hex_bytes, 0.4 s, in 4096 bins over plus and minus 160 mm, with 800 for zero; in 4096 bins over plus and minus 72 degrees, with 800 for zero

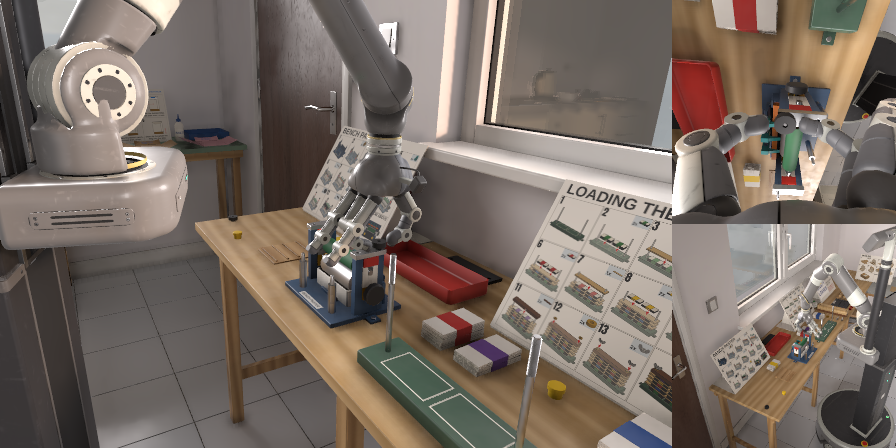R 85 324 831, 0 100 0, -86 0 -52, 37, tips 0 -31 157, 30 121 160, 0 29 160, -30 123 159. Base. Camera 463, 0 32 95, 100 -2 0

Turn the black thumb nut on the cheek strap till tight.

800800800800800800D4180083E8068008017FE8007C27FF800800800800800800
